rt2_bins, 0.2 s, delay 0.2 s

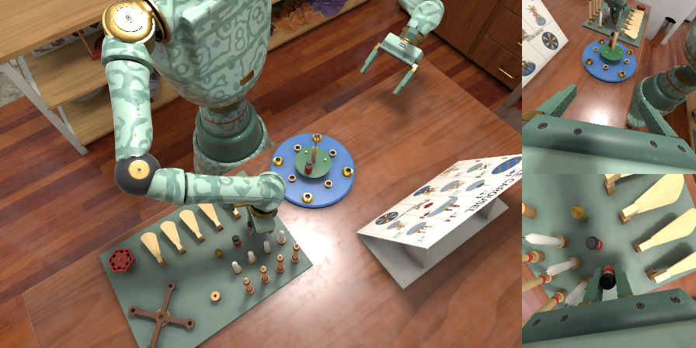R 434 -307 813, -13 -22 -97, -86 51 0, 20. L 455 255 945, -6 -77 -63, -100 9 0, 110. Base. Camera 716 -517 1765, -35 33 -88, 75 66 -5

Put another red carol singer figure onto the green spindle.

0 130 140 169 128 128 128 255 128 128 128 128 128 128 0 128 128 128
